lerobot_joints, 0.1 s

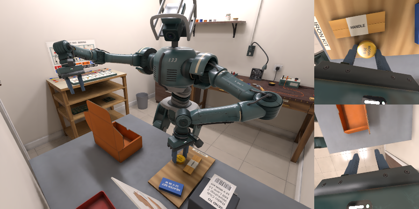R joints 96 45 -78 79 -76 98 -56, 527 -230 271, -1 27 -96, 100 6 0, 44. L joints 59 72 -81 125 -109 79 -53, 339 290 26, 0 -1 -100, 96 -29 1, 48. Torso joints 429. Base. Camera 788 576 551, -65 -62 -44, -69 73 0
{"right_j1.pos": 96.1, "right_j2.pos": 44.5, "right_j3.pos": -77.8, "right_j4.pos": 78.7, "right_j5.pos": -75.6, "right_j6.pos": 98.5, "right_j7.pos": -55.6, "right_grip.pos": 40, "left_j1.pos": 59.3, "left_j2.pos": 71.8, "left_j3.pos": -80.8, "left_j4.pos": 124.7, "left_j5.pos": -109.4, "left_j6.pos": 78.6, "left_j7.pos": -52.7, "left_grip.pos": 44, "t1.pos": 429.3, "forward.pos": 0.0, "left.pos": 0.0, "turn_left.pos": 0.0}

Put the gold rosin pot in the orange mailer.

{"right_j1.pos": 96.1, "right_j2.pos": 44.6, "right_j3.pos": -77.8, "right_j4.pos": 78.8, "right_j5.pos": -75.6, "right_j6.pos": 98.5, "right_j7.pos": -55.6, "right_grip.pos": 40, "left_j1.pos": 60.8, "left_j2.pos": 72.5, "left_j3.pos": -79.6, "left_j4.pos": 126.0, "left_j5.pos": -107.4, "left_j6.pos": 80.5, "left_j7.pos": -52.7, "left_grip.pos": 39, "t1.pos": 429.4, "forward.pos": 0.2, "left.pos": 0.0, "turn_left.pos": 0.0}
